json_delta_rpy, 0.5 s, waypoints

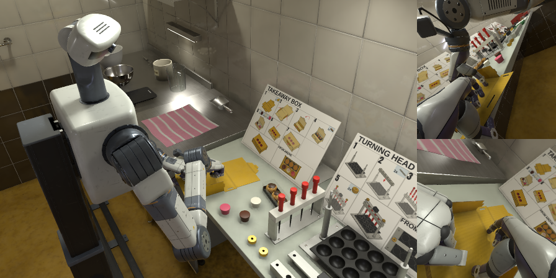R 421 52 15, 0 1 -100, 90 44 0, 51, tips 16 2 124, 15 92 125, 6 44 74, -9 40 66, -21 40 59. L 333 103 -1, 25 -32 -91, -56 72 -41, 28, tips 16 -17 107, 16 -77 107, 6 -44 74, -10 -40 66, -21 -39 60. Base. Camera -112 -909 953, 41 73 -55, 85 -52 -6

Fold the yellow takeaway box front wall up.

{"right": {"position": {"x": -1.3, "y": -1.1, "z": -6.5}, "rotation": {"roll": -0.3, "pitch": 0.2, "yaw": 0.0}, "grip": 0.51, "thumb": {"thumb_x": 0.9, "thumb_y": 1.1, "thumb_z": 0.2}, "index": {"index_x": 0.7, "index_y": -2.0, "index_z": 0.3}, "middle": {"middle_x": 0.0, "middle_y": 0.0, "middle_z": 0.1}, "ring": {"ring_x": 0.0, "ring_y": 0.3, "ring_z": -0.1}, "little": {"little_x": 0.4, "little_y": 0.0, "little_z": -0.7}}, "left": {"position": {"x": 9.2, "y": -3.4, "z": 20.8}, "rotation": {"roll": 6.2, "pitch": 4.8, "yaw": -0.1}, "thumb": {"thumb_x": 0.1, "thumb_y": -0.7, "thumb_z": 0.1}, "index": {"index_x": 0.0, "index_y": -0.1, "index_z": 0.0}, "middle": {"middle_x": 0.0, "middle_y": 0.0, "middle_z": 0.1}, "ring": {"ring_x": 0.0, "ring_y": -0.8, "ring_z": -0.5}, "little": {"little_x": 0.2, "little_y": 0.0, "little_z": 0.0}}, "base": {"forward": 0.0, "left": -0.1, "turn_left": 0.0}}
